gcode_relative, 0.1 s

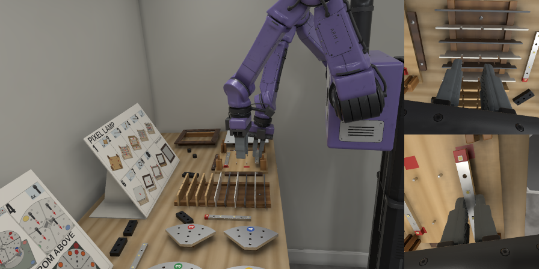R 376 -58 43, 16 3 -99, -97 -17 -17, 13. L 380 180 147, 0 0 -100, 0 100 0, 28. Base. Camera 169 1060 531, 34 -88 -33, -94 -33 -8

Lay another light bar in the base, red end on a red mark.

T1 G91 G1 X0.0 Y0.0 Z0.0 A0.0 B0.0 C0.0 S0.0
